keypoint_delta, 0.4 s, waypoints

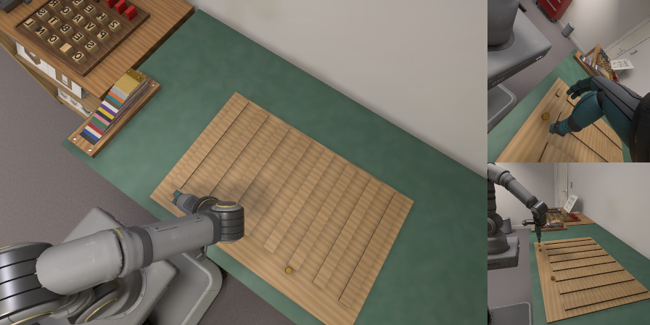R -101 760 147, 0 100 0, -79 0 61, 63, tips 12 2 104, 18 77 105, 3 78 105. Base. Camera 1702, 4 94 34, 100 -4 0

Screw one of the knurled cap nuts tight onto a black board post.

R501546501477500518524500482t500515500i500483500m500484500
